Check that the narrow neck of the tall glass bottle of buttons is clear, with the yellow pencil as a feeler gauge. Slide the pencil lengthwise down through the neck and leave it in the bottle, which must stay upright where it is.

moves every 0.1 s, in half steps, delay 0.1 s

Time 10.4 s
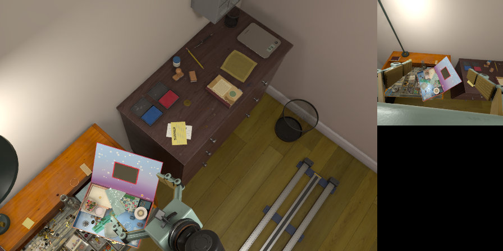C567 R469760304444565552570504571176e553637171

hold
B500496496
B500485484
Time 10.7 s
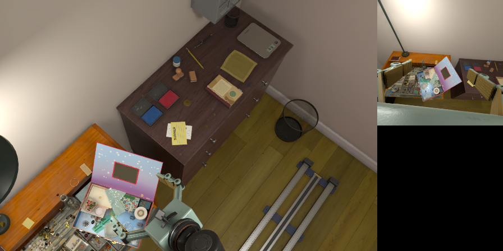C567 R469760304444565552570504571176e553637171

B500470469
B501457456
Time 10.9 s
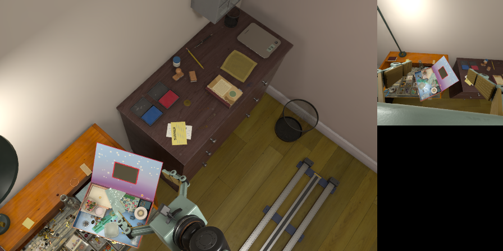C567 R476760309447565554573503568176e555637173

B502449448
B504446444
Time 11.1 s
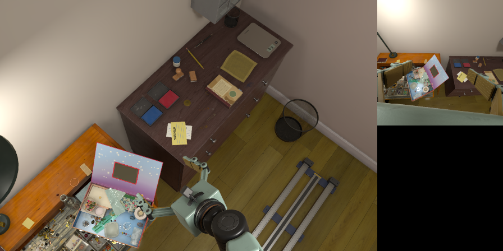C567 R493760323450565557577503563176e561637180

B506448445
B507455452
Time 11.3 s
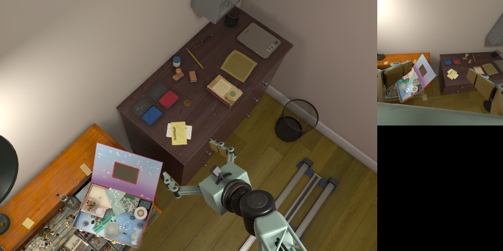C567 R515760338455565561582504557176e569637189

B508466464
B505480478
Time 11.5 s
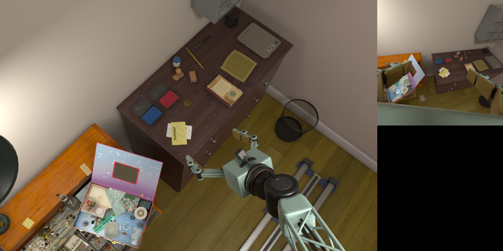C567 R532760349458565564586504551176e577637198

B501493492
hold
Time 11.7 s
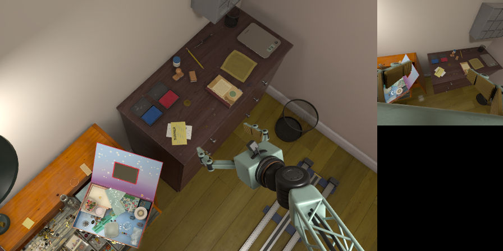C567 R539760354460565564587505549176e581637203

hold
hold
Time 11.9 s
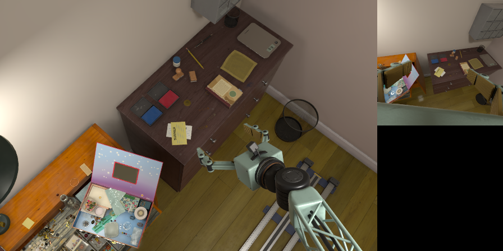C567 R538760353461565565587504549176e581637202

hold
hold
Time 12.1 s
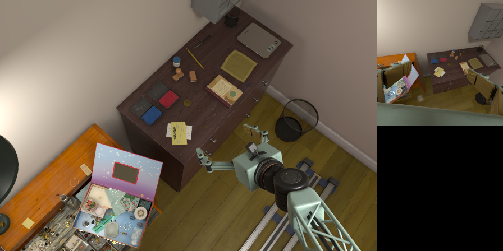C567 R538760353461565565587504549176e581637202

hold
hold
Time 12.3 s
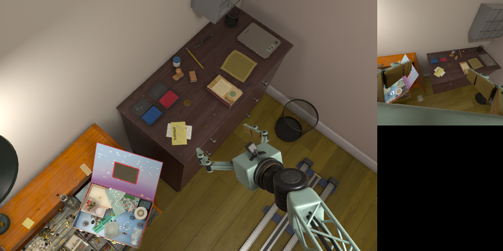C567 R538760353461565565587504549176e581637202

R501512532500500500460
R502524563500500500460
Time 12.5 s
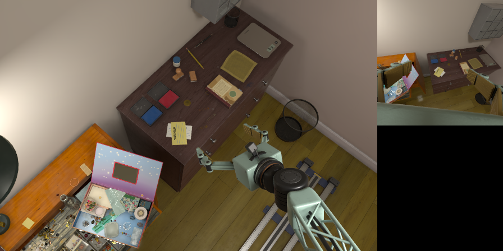C567 R538760353461565565587503549176e581637202

R500538591500500500460
R502538597500500500460
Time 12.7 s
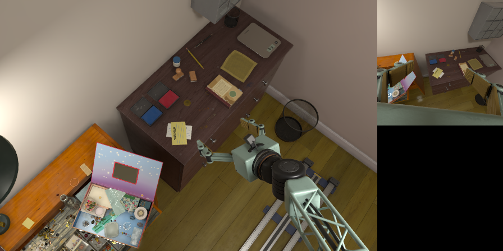C567 R538764362461566565587504549159e580637210

R503540602500500500460
R502544604503498499460
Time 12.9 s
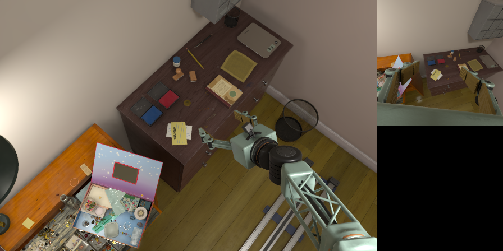C567 R538768373461566564587504549130e579639223

R503542602504498501460
R503542602503500499460
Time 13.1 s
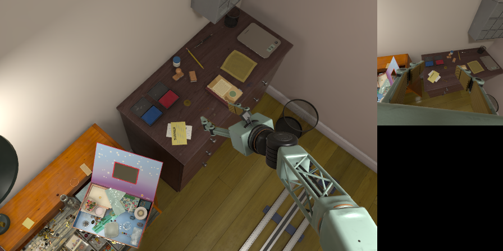C567 R539773384460566563586504550101e578641237

R503544602503500499460
R502544599504500501460
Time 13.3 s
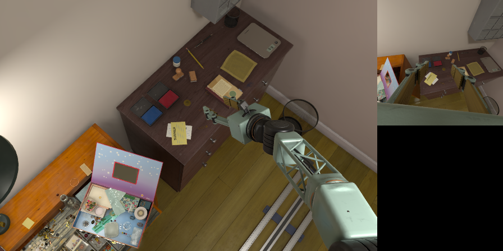C567 R539778396460567563586504551072e578645249

R502546599504500501465
R501548601
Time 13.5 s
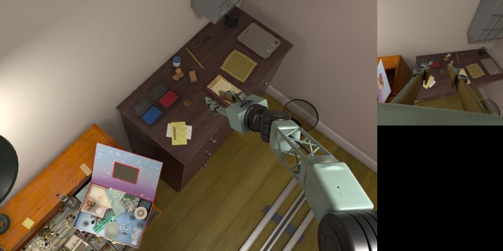C567 R539784406460567563586504551044e578649261

R502550599
R502550599
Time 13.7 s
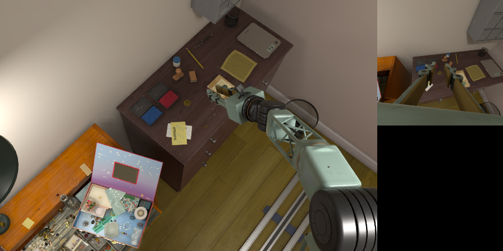C567 R539789417459567562585503552030e578654273

R503550598506500499500
R503552598
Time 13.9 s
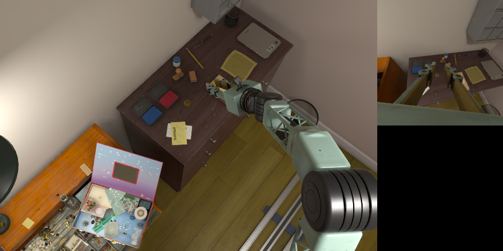C567 R539795428459567562585503552030e577660284

R503554598503500499500
R502554597503500499500
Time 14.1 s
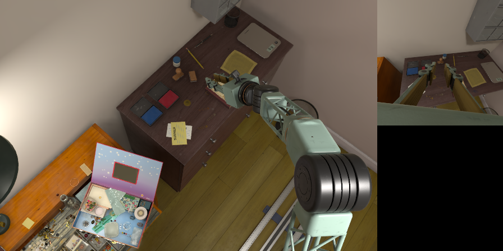C567 R540801438459567562585503553030e577666294

R502556597504500501500
R501558594504500501500
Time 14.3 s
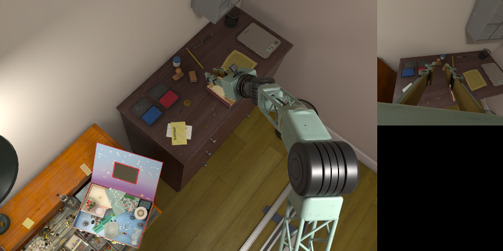C567 R540808449459568561584503554030e578674304

R501560594504500501500
R499560593
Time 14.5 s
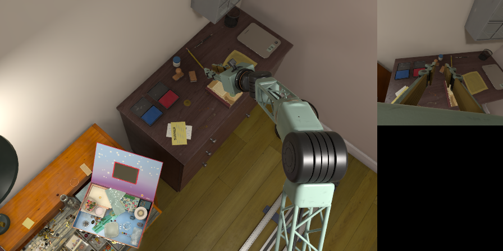C567 R540815459459568561584503554030e578682313

R500562591506500499500
R500566591
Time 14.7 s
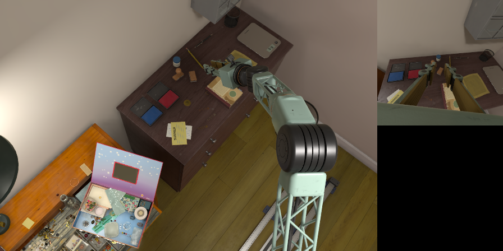C567 R540822469458568561584502555030e578691321

R502568589504500501500
R501570587504500501500
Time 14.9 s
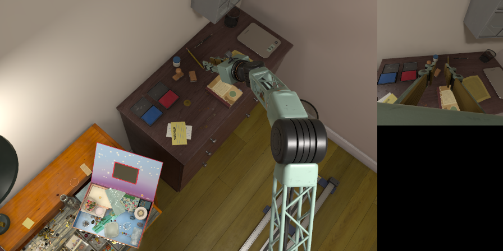C567 R541829478458568560583502555030e578700329

R500572584
R500576581507500500500
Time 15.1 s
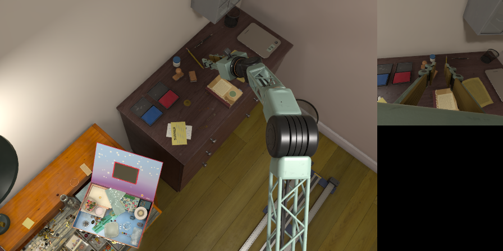C567 R541837487458568560583502556030e578711337

R502580578
R501584572504500501500
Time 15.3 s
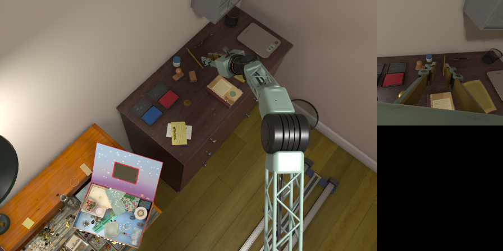C567 R541846496458568560582501557030e578722344

R500582559504500501500
R500576548
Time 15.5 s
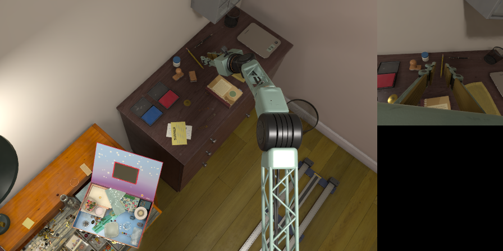C567 R541856503458569559582501558030e579735350

R501562532
R500550519
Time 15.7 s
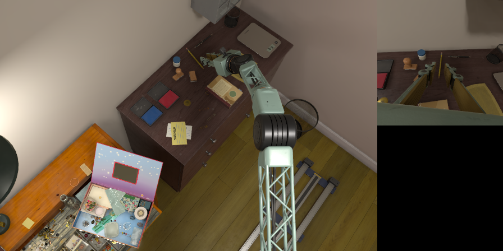C567 R541864507458568559582501558030e579745354

R501532510
R500520507
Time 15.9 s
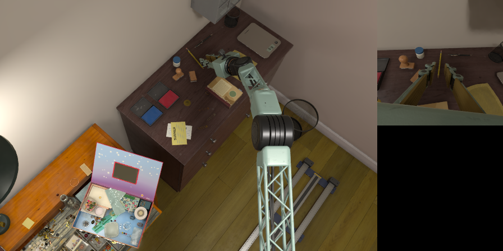C567 R541869509458568560582500557030e579751356

R501512503
R500506500
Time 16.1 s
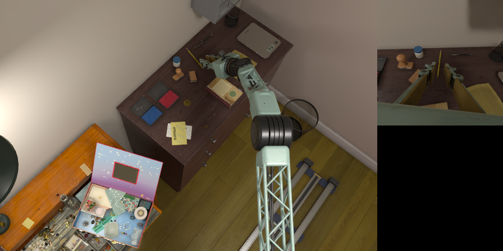C567 R541871509458567561582500557030e579753357

hold
R500500500
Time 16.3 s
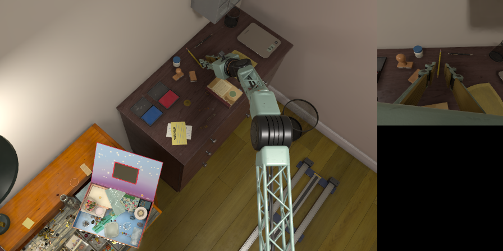C567 R541871509458567561582500557030e579753357

hold
hold
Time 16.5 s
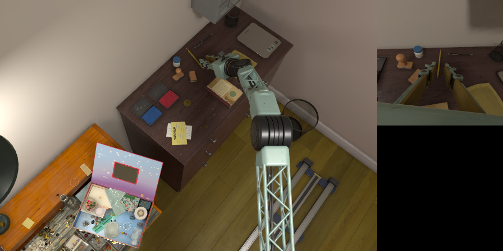C567 R541871509458567561582500557030e579753357

hold
R493522507
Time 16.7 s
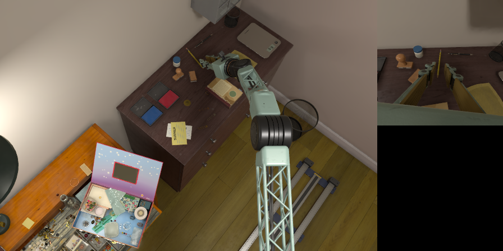C567 R541871509458567561582500557030e579753357

R486546515500498500500
R483558515
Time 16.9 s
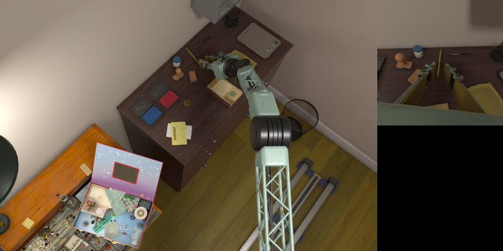C567 R540874510458567561582500557030e578755357

R488548511
R492534509
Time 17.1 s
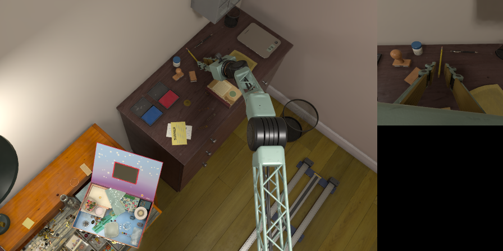C567 R539880512457568560582500558030e577762359

R495530504
R499518502
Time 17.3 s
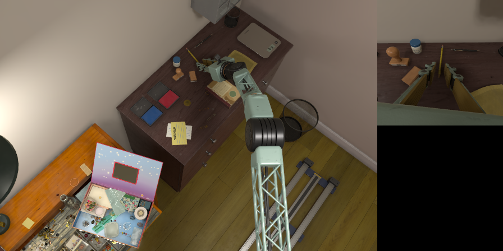C567 R538884512457567560582500558030e577766360

R499510502
R500506500
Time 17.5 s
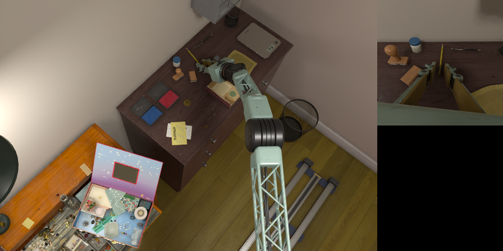C567 R538886513457567561582500558030e577768360

R500502500
R500502500
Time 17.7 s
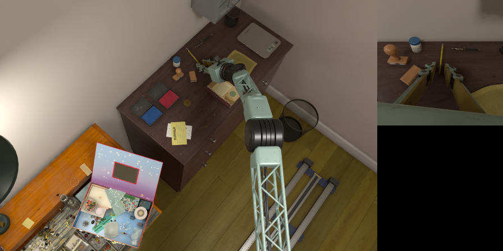C567 R538886513457567561582500558030e577768360

R500502500500500500470
hold
hold
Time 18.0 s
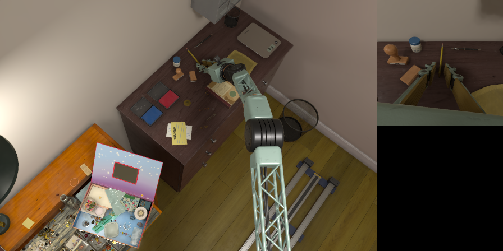C567 R538886513457567561582500558030e577768360

hold
R500502500
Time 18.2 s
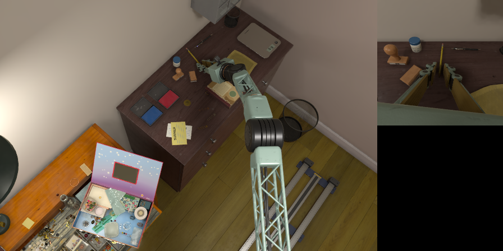C567 R538886512457567561582500558019e577768360

hold
hold
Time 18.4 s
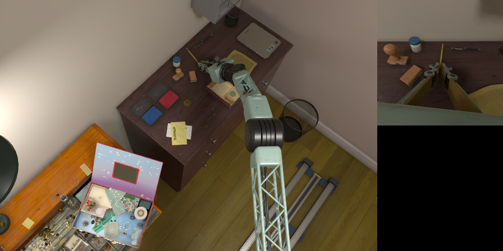C567 R538886513457567561582500558006e577768360

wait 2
R510478480
R521454461
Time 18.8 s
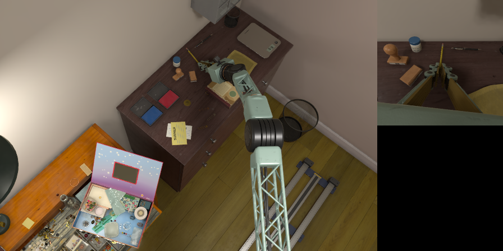C567 R538886512457567561582500558006e577768360

R517426442
R498420434497496498500
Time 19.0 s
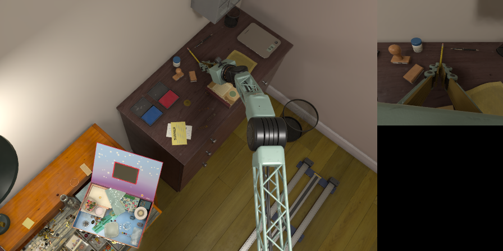C567 R540881509457565563582499557006e578760358

R481416430501490496500
R468418432505482492500
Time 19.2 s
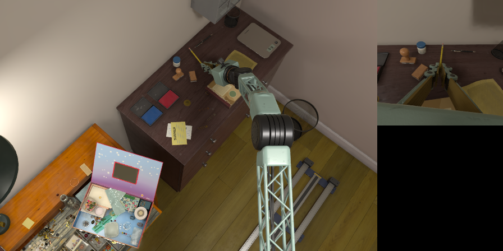C567 R540873502457565563582499557006e578747355

R460426436510474488500
R458430439513470487500
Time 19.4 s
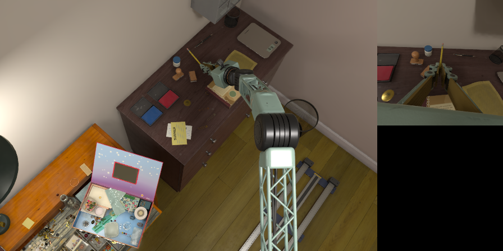C567 R538864495456565563579494561006e577735350

R458440447514468485500
R461448453516468487500
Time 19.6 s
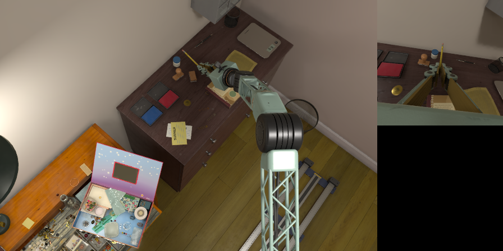C567 R533856488454563562572486568006e576726346

R462454456518470488500
R462454456519470486500
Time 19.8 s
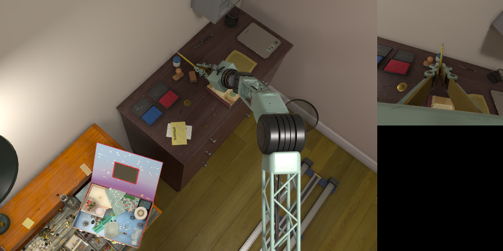C567 R529851483451562561563477574006e575720343

R460454455519468486500
R460456455519470486500
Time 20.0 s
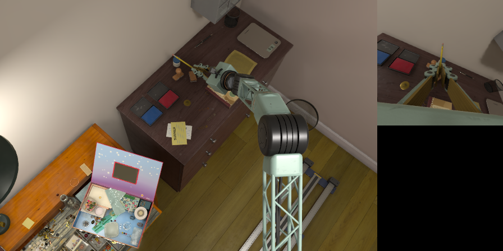C567 R525846478448560561554468578006e574715340

R457456456520470487500
R454458453520470487500
